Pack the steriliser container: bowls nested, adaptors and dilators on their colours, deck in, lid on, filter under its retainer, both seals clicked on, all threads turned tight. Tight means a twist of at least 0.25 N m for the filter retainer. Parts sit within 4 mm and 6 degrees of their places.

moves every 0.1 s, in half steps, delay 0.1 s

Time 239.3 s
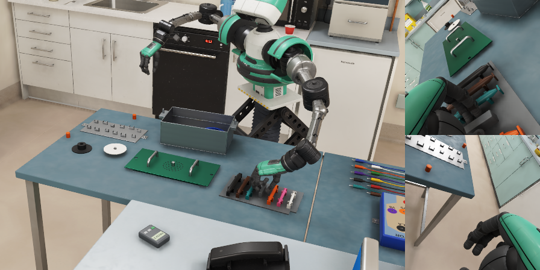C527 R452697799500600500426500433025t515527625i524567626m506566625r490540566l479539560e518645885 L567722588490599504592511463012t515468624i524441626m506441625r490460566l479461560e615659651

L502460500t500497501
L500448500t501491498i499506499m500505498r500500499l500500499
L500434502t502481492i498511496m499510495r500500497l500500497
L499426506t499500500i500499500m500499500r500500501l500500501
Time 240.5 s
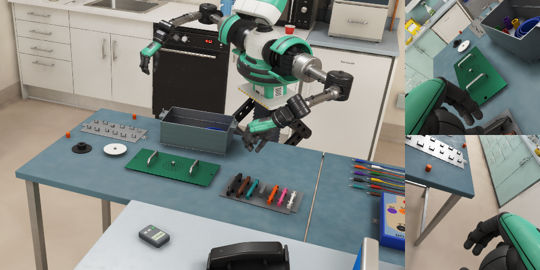C527 R452697799500600500426500433025t515527625i524567626m506566625r490540566l479539560e518645885 L555693608490599502593510465006t515464624i524442625m506443625r490460566l478461559e637651657

Re500500502 L454492576e521506511
L456492578500498500500e513506508
L456490576500496500500e511502506
L456492576498496498500e504500503
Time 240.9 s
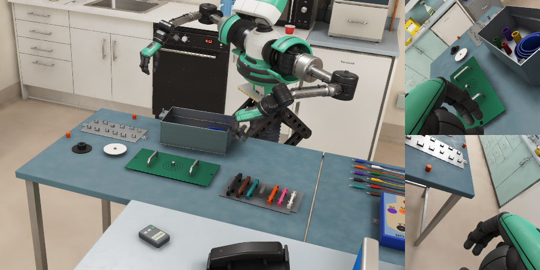C527 R452697799500600500426500432025t515527625i524567626m506566625r490540566l479539560e518645885 L546691625490600501594509467006t515464624i524442625m506443625r490460566l478461559e641652659

L454490576
L454492576498498500500
L454492574498496500500
L456492576498496500500
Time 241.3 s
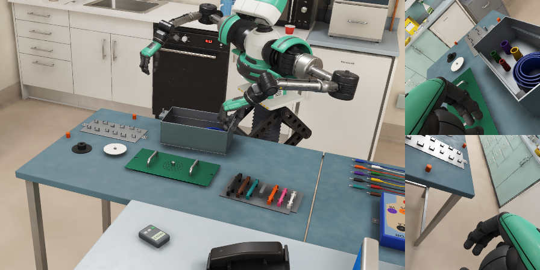C527 R452697799500600500426500432025t515527625i524567626m506566625r490540566l479539560e518645885 L536689641491600499595508469006t515464624i524442625m506443625r490460566l478461559e640652659

L456492576498496500500
L454492576498496500500
L454492574
L454490574498496500500
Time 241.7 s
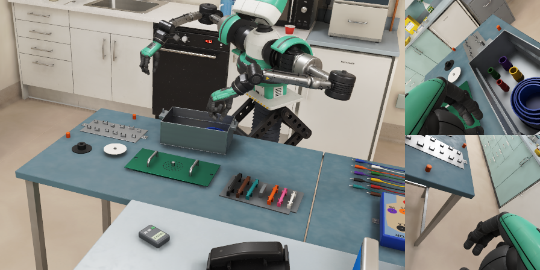C527 R452697799500600500426500433025t515527625i524567626m506566625r490540566l479539560e518645885 L526688657492600497596507471006t515464624i524442625m506443625r490460566l478461559e634651656

L454492576
L456492576498496500500
L459494571e448490484
L462500561500496500500
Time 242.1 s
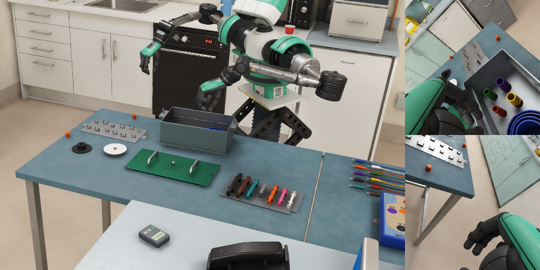C527 R452697799500600500426500432025t515527625i524567626m506566625r490540566l479539560e518645885 L516686674492600496596506474006t515464624i524442625m506443625r490460566l478461559e623650652

L474514540
L486532522
L495532509
L500524502
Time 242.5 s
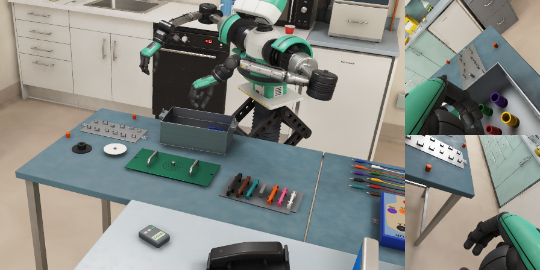C527 R452697799500600500426500433025t515527625i524567626m506566625r490540566l479539560e518645885 L511690681493600496597506475006t515464624i524442625m506443625r490460566l478461559e618651651

L502512500
hold
hold
hold
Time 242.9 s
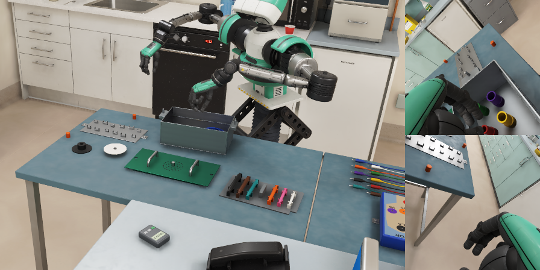C527 R452697799500600500426500432025t515527625i524567626m506566625r490540566l479539560e518644885 L512692682492600496597507475006t515464624i524442625m506443625r490460566l478461559e619651651

L506488489t500506500i500495500m500494500
L516480474500502500500t500509500i500491500m500491500
L532492448
L546512426500504500500i500496500
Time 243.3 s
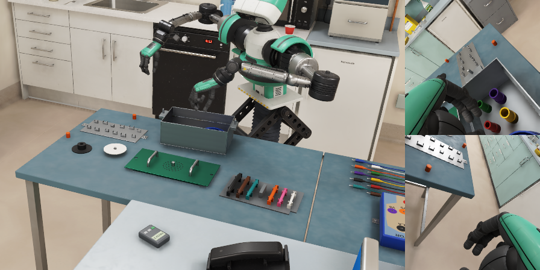C527 R452697799500600500426500432025t515527625i524567626m506566625r490540566l479539560e518644885 L515690676492600496596506474021t515471624i524435625m506435625r490460566l478461559e624651652

L552524413502504500500
L555526409504504501500
L555528407504504501500
L555526407502504502500e540506516
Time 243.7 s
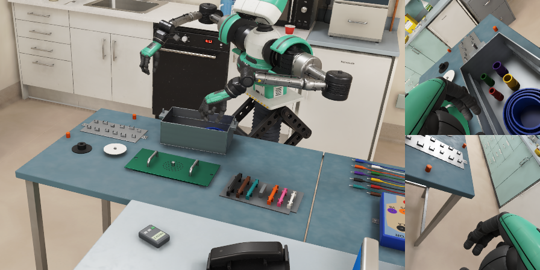C527 R452697799500600500426500432025t515527625i524567626m506566625r490540566l479539560e518644885 L526696657492600498596508472024t515473624i524434625m506434625r490460566l478461559e636651657

L555526407502504502500e532506513
L555526407502506500500e521506509
L555524409e515500506
L556526410500504500500e506502501
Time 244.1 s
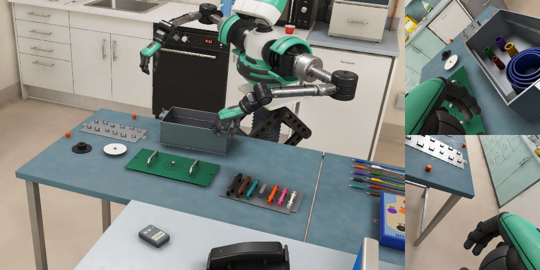C527 R452697799500600500426500432025t515527625i524567626m506566625r490540566l479539560e518645885 L538702637491600500595509469024t515473624i524434625m506434625r490460566l478461559e641652659

L555524409502504502500e498502498
L555526409502504500500e489504494
L555526407502504500500
L553526407502504500500
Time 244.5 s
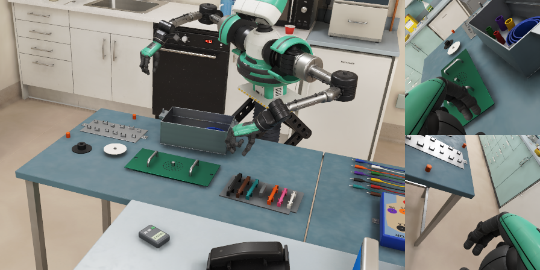C527 R452697799500600500426500433025t515527625i524567626m506566625r490540566l479539560e518645885 L550707617490599502594510466024t515473624i524434625m506434625r490460566l478461559e639653658

L553526409500504500500
L554526411500504500500
L552526415500504500500
L545522420500504500500
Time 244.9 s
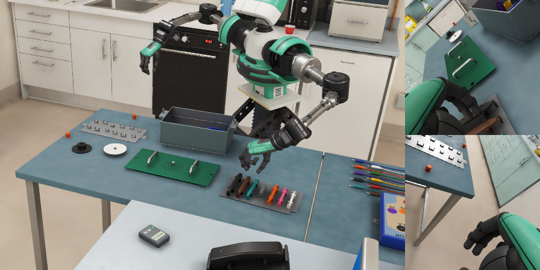C527 R452697799500600500426500432025t515527625i524567626m506566625r490540566l479539560e518645885 L562713598490599503593511464024t515473624i524434625m506434625r490460566l478461559e629654654

L534516438500502500500
L525512457
L514506478
hold
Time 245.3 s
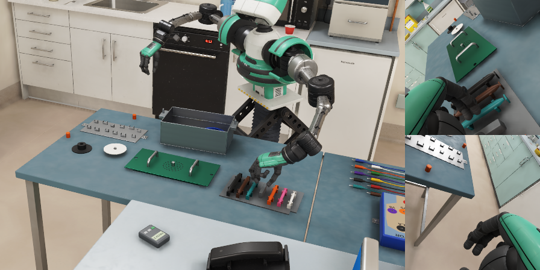C527 R452697799500600500426500433025t515527625i524567626m506566625r490540566l479539560e518645885 L567716588490599504592511463024t515473624i524434625m506434625r490460566l478461559e618657651

hold
L500498500500500500500
hold
hold
L500514500
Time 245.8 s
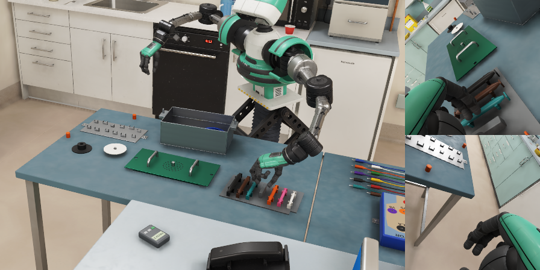C527 R452697799500600500426500433025t515527625i524567626m506566625r490540566l479539560e518645885 L567716588490599504592511463024t515473624i524434625m506434625r490460566l478461559e617657651

L500528500
L500532500
L500528500
L502516500
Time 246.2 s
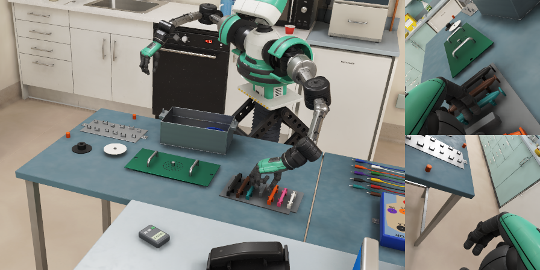C527 R452697799500600500426500432025t515527625i524567626m506566625r490540566l479539560e518645885 L567722588490599504592511463024t515473624i524434625m506434625r490460566l478461559e615659651

hold
hold
hold
Lt500494500i500504500m500504500
hold
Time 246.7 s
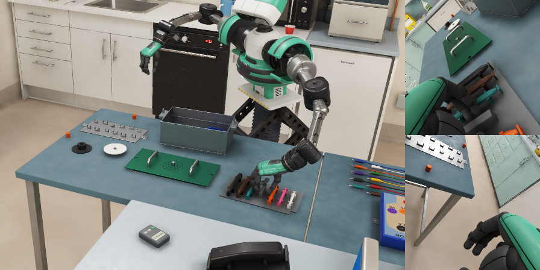C527 R452697799500600500426500433025t515527625i524567626m506566625r490540566l479539560e518645885 L568723588490599504592511463022t515471624i524435625m506434625r490460566l478461559e615659651

Lt500495500i500505500m500504500
Lt500495500i500505500m500504500
Li500505500m500504500
Lt500499500i500501500m501500500
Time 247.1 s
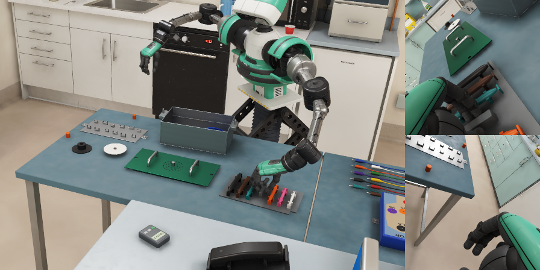C527 R452697799500600500426500433025t515527625i524567626m506566625r490540566l479539560e518645885 L568723588490599504592511463010t515465625i524440626m506440625r490460566l478461559e615659651

Lt501489496i499505498m500504498r500500498l501500499
Lt502479491i498510496m499508496r500500497l501500497
Lt503476489i498512495m499510495
Lt503475489i498513495m499511495r500500497l501500497
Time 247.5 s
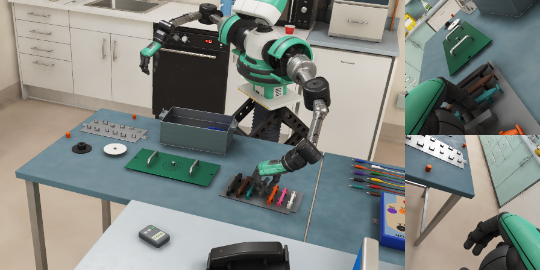C527 R452697799500600500426500432025t515527625i524567626m506566625r490540566l479539560e518645885 L568723588490599504592511463006t515462623i524441625m506441624r490460563l479461557e615659651

Lm499512495r500500497
Lt503475489i497514495r500500497l500500498
Lr500500497l500500498
L500492500
L500480500t504476490i499513495m500510495r500499497l500499498
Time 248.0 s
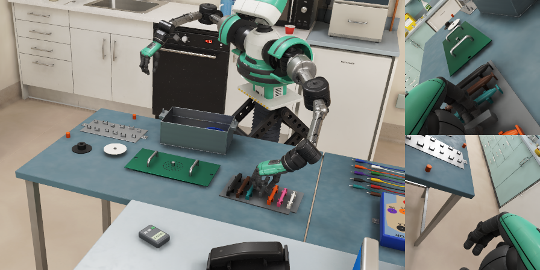C527 R452697799500600500426500433025t515527625i524567626m506566625r490540566l479539560e518645885 L568723588490599504592511463006t514463624i522442625m505441624r491460560l479461554e615659651

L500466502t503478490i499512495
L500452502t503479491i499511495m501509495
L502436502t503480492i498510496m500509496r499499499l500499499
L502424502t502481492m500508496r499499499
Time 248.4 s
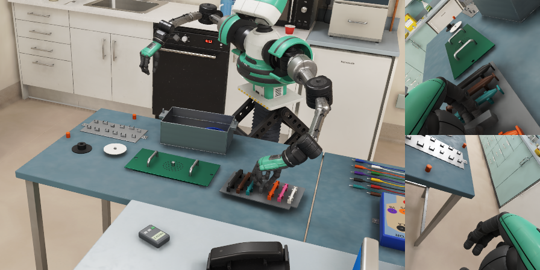C527 R452697799500600500426500433025t515527625i524567626m506566625r490540566l479539560e518645885 L567715588490599503592511463006t515463624i524441625m506441624r491459557l479460552e619656651

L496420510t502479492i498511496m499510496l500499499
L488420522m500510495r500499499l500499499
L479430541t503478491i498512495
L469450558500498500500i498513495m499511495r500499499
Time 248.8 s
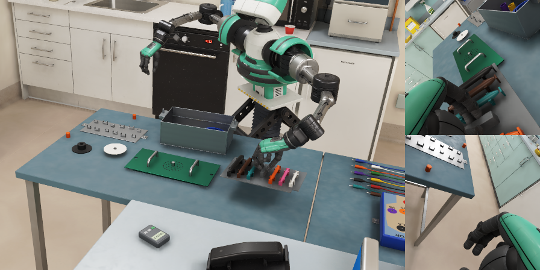C527 R452697799500600500426500433025t515527625i524567626m506566625r490540566l479539560e518645885 L565699591490599503592511463000t515456622i523446624m506444623r490458556l478458551e626652653

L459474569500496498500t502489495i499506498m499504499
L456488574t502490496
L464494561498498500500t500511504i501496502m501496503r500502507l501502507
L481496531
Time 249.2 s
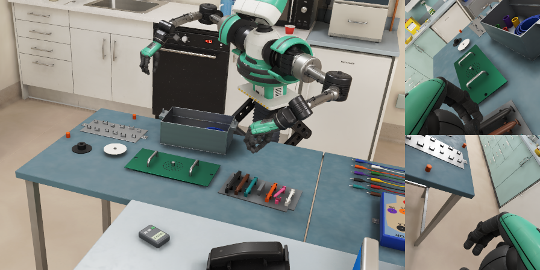C527 R452697799500600500426500433025t515527625i524567626m506566625r490540566l479539560e518645885 L557693606490600502593510465000t515453621i523446624m505446623r490457556l478458551e636652657

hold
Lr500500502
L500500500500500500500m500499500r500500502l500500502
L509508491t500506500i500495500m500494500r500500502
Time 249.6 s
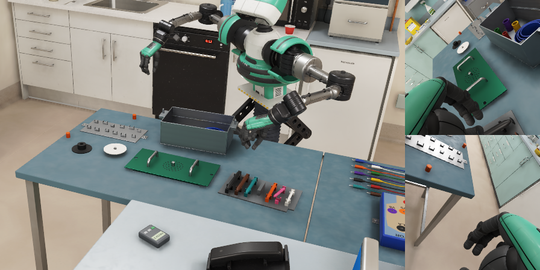C527 R452697799500600500426500432025t515527625i524567626m506566625r490540566l479539560e518645885 L556693608490600502593510465006t515464624i524443625m506443625r490459563l479460558e637652657

L525520480497502504500r500500502
L541536468497506506500i500496500l500501501
L553548456495506507500
L561554449495506507500
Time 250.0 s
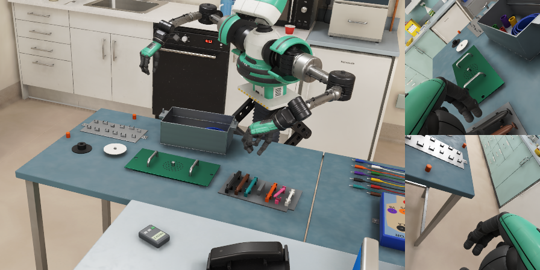C527 R452697799500600500426500432025t515527625i524567626m506566625r490540566l479539560e518645885 L562698603488599500592511462017t515469624i524438625m506437625r490459565l478461560e637652657

L565558445495506507500
L563556447493508509500
L558552450493506507500
L547540461495504505500
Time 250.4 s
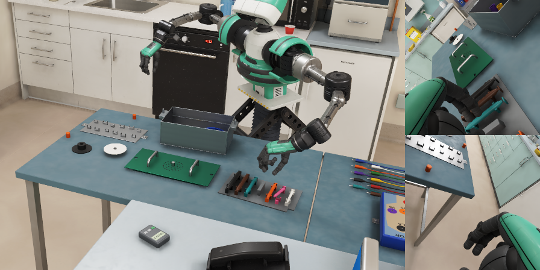C527 R452697799500600500426500433025t515527625i524567626m506566625r490540566l479539560e518645885 L575710591482598497589515457017t515469624i524437625m506437625r490459565l478461560e632654655

L533530473495504503500
L519516485
hold
L502500498
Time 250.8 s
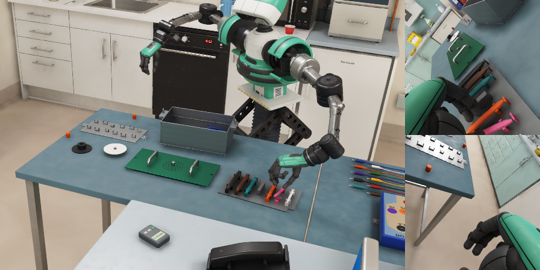C527 R452697799500600500426500433025t515527625i524567626m506566625r490540566l479539560e518645885 L582716586480598495588516455017t515469624i524437625m506437625r490459565l478461560e626656653

hold
hold
L498510500501504506500
L498520498502506510500
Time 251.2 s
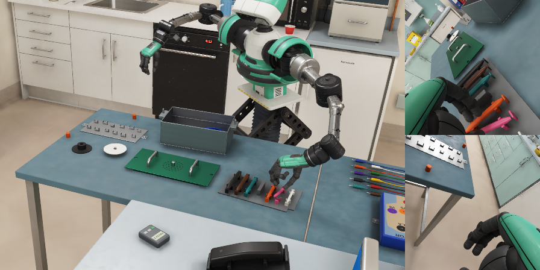C527 R452697799500600500426500432025t515527625i524567626m506566625r490540566l479539560e518645885 L581717586478597495587517454017t515469624i524437625m506437625r490459565l478461560e625657653

L498524498501504508500
L498522500
L500518500500500502500
L502514500
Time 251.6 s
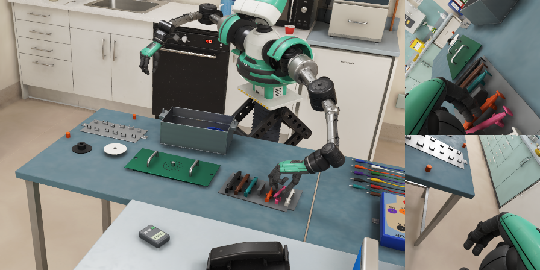C527 R452697799500600500426500432025t515527625i524567626m506566625r490540566l479539560e518645885 L581721586474597496586521453017t515469624i524437625m506437625r490459565l478461560e620660652

L500508500
L500502500
hold
hold
Lt500494500i500505500m500505500
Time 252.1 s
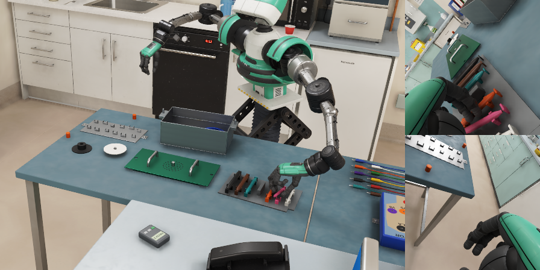C527 R452697799500600500426500433025t515527625i524567626m506566625r490540566l479539560e518645885 L581723586474596496586521453017t515469624i524437625m506437625r490459565l478461560e619661652

hold
Li500505500m500505500
Lt500495500i500505500m500505500
Lt500500499i500505500m500501500
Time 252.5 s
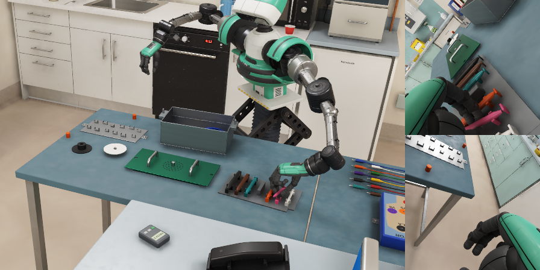C527 R452697799500600500426500433025t515527625i524567626m506566625r490540566l479539560e518645885 L581723586474597496586521453007t515465625i524443626m507442626r490459565l478461560e619661652

Lt500498499i500503499m500502499
Lt501493498i499502499m499503498l501500499
Lt501488497i499503498m499505498r500500498l501499498
Lt501486496i498505498m500506498r500500497l501500497
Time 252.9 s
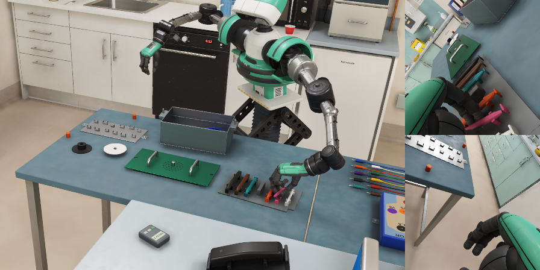C527 R452697799500600500426500432025t515527625i524567626m506566625r490540566l479539560e518645885 L581723586474597496586521453005t515464624i524444626m506443625r490459565l479461559e619661652

Lr500500497l501500497
Li499506498m500506497r500500497
Lt502488496r500500497l500500497
hold
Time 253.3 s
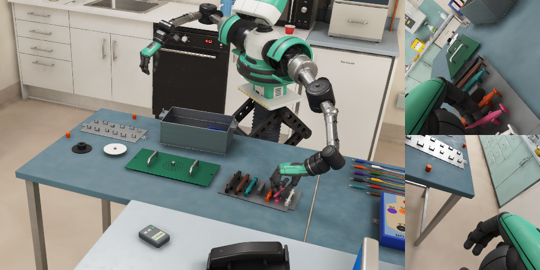C527 R452697799500600500426500432025t515527625i524567626m506566625r490540566l479539560e518645885 L581723586474597496586521453004t515463624i524444625m507443625r490459561l479461555e619661652

Lr500500497l500500498
Lt501488496l500499498
L500494500
L500484500502496498500r500499498l500499498
L500482500504490499500
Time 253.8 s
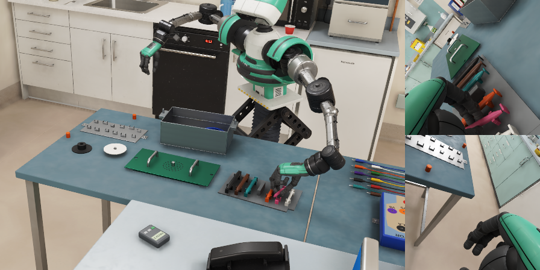C527 R452697799500600500426500433025t515527625i524567626m506566625r490540566l479539560e518645885 L581722586474597496586521453004t515463624i524444625m507443625r490460558l479460553e620660652

L502488498505484497500
L505494497505480497500r499499499l500499499
L503498496505480497500
L502498498504482499500
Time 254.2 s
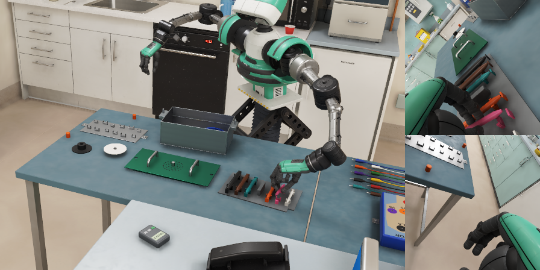C527 R452697799500600500426500433025t515527625i524567626m506566625r490540566l479539560e518645885 L582720585477597497591521465004t515463624i524444625m507443625r490458556l478459551e627657653

L500498498504486499500
L502498498502492498500
L500500500500496500500
hold
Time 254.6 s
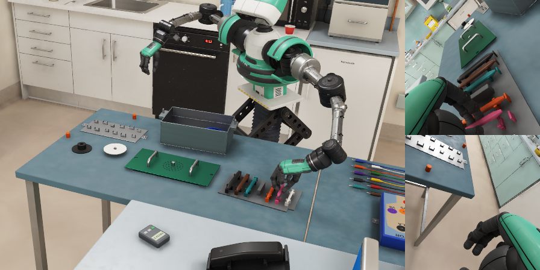C527 R452697799500600500426500433025t515527625i524567626m506566625r490540566l479539560e518645885 L582720585478598497594520473004t515463624i524444625m507443625r490458556l478459551e630656654

hold
hold
L502508500500502500500
L502514500500504500500
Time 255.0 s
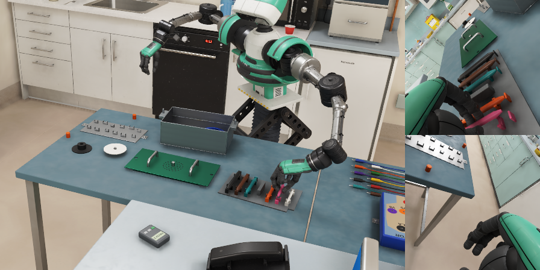C527 R452697799500600500426500432025t515527625i524567626m506566625r490540566l479539560e518645885 L582720585478597497594520473004t515463624i524444625m507443625r490458556l478459551e630656654

L500516500
L500514498500502498500
L500508500
hold
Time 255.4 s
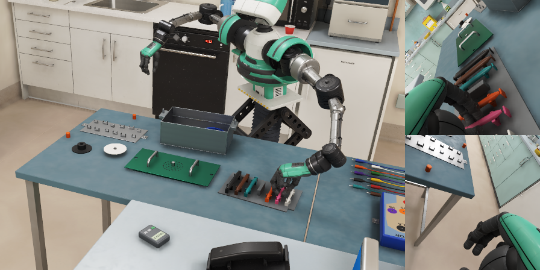C527 R452697799500600500426500433025t515527625i524567626m506566625r490540566l479539560e518645885 L582723585479598498594520472004t515463624i524444625m507443625r490458556l478459551e627658653

hold
hold
Lt501494498i499503499m500503499
Lt500501500i500501500m500501500
Li500499500m500499500
